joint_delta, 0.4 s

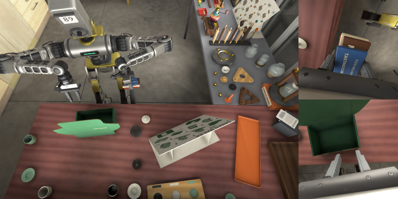R joints 123 34 -98 119 -83 84 -96, 403 -91 213, 38 0 -93, 1 -100 0, 40. L joints 122 63 -108 138 105 -95 -18, 287 241 136, 0 14 -99, -100 1 0, 58. Torso joints 304. Base. Camera 883 314 1014, -46 3 -89, 12 99 -3

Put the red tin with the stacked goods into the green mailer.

L500502500502500499500497 B500500488
